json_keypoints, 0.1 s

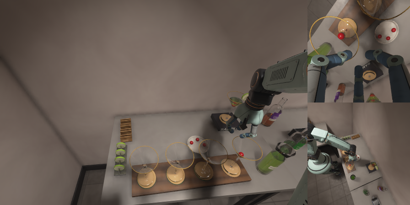R 395 -187 260, -1 -2 -100, 96 28 -1, 30, tips 0 -23 146, 20 11 146, -20 11 146. Base. Camera 53 204 751, 75 -6 -66, -8 -100 0
{"arm": {"points": [395.5, -184.2, 379.9, 370.9, -194.0, 260.3, 418.5, -180.0, 259.7], "thumb": [0.0, -22.8, 146.3], "index": [19.5, 11.4, 146.4], "middle": [-20.0, 11.4, 146.2]}, "base": [0.0, 0.0, 0.000]}

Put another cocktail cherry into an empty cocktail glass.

{"arm": {"points": [437.6, -157.5, 365.9, 413.0, -169.8, 246.5, 460.5, -155.0, 245.5], "index": [19.7, 11.4, 146.4], "middle": [-20.1, 11.4, 146.2]}}
